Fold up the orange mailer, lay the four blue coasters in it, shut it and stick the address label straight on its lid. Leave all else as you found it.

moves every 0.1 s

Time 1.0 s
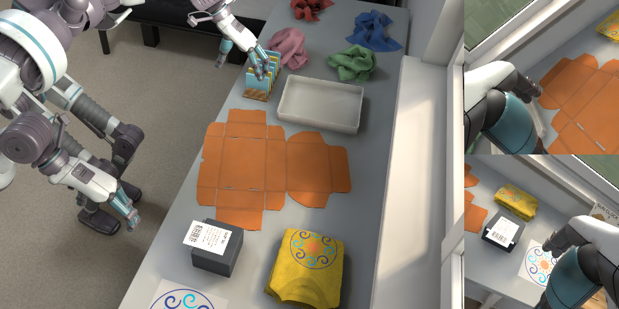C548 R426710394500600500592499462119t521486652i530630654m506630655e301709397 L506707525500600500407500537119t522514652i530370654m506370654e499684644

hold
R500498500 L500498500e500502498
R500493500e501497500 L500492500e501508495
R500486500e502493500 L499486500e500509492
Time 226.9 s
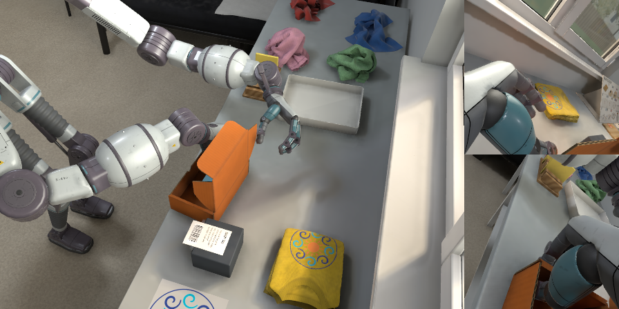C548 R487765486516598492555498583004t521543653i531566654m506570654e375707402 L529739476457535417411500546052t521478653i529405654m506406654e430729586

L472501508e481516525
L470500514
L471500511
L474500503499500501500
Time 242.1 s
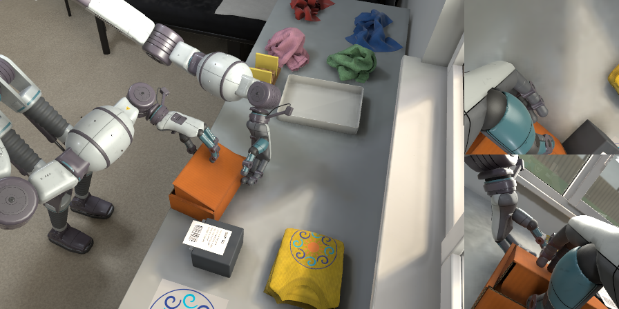C548 R477747473537591482581459459049t522524653i530592655m506594655e367712400 L512755457456517412477403492030t521468654i530417654m506417655e438721575

R488498511504500507500e505498502
R489505509
R490514506501500502500t500499500i500501500m500499500
R492521505
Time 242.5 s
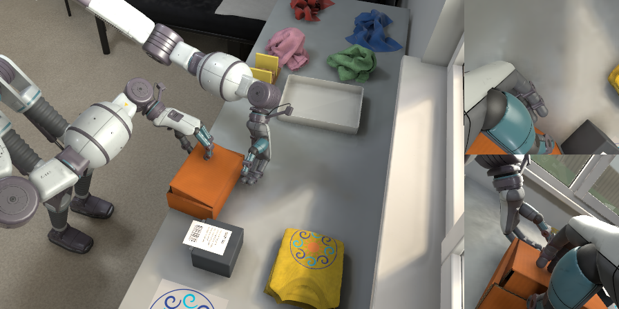C548 R472749476531594485584465458047t522525653i530590655m506594655e367713400 L512755457456517412477403493030t521468654i530417654m506417655e438721575

R496520503m500498500
R498515501
R499509500e499500500
Rm500497500
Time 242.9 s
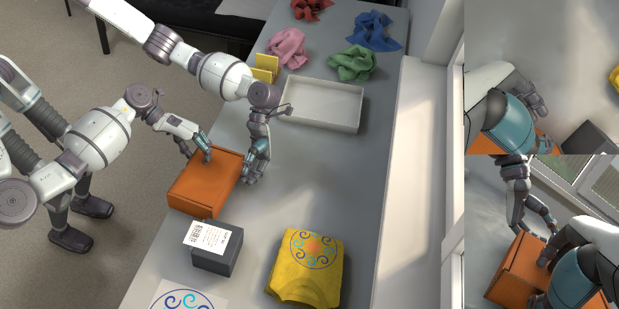C548 R471754477532594485584465458049t522524653i530592655m506594655e365715401 L512755457456517412476403493030t521468654i530417654m506417655e438721575

hold
R500505500m500495500
Ri499500500m500495499
hold
Rm500494499
hold
L500500500
Rm501493499
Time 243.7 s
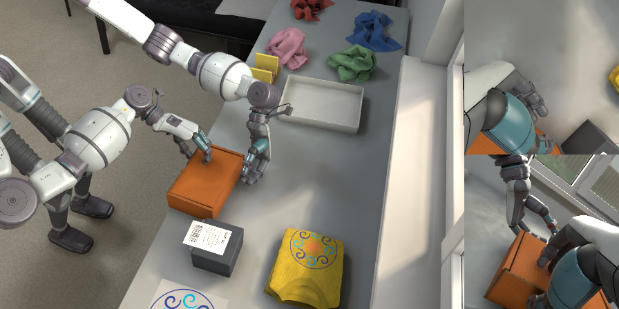C548 R471754477532593485583464458049t522524653i529592655m505594654e365715401 L512755457456517412477403493030t521468654i530417654m506417655e438721575

hold
hold
R500493499m500492499 L509497507t500495500i500503500m500504500
R499482497 L517493514i500504501m500505500
R496473488i501500500m500499500 L520488518i500504501
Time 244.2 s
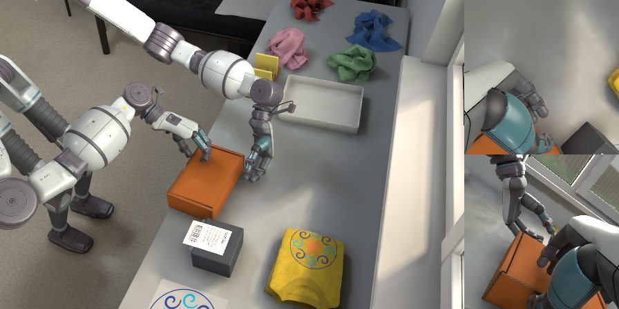C548 R471751477531594485584465458046t522524653i529592655m506587654e365714400 L515753460456517412477403493024t521464654i530419655m506420655e439719575

R489473477500500500500m500504501e488482478 L517486519t500496499i500502499m500502499
R482475462499500499500m500505501e475476468 L518476526t500499500i500502500
R477477451499500498500e462473462 L518467533500501500500i500501500
R475480446499500498500m500502500e454470461 L516462537500504497500
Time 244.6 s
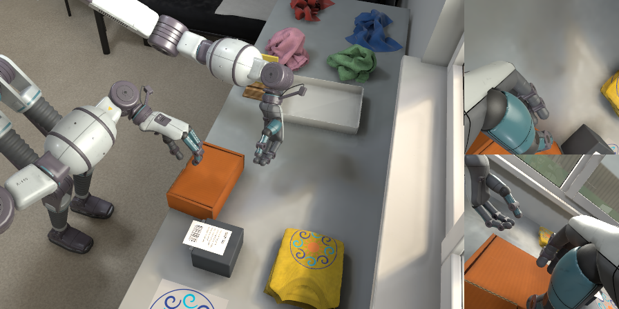C548 R464740462533593484583464458048t522524653i530592655m506591654e355705388 L523744471456517412477403493020t521462653i530422655m506422654e443714580

R475481445e451468463 L512464535499508494500
R476480445499500498500e449465466 L506471525496515488500
R475481445e447463469 L501482514494521484500
R475480445499501498500e446460472 L497490506494524481500
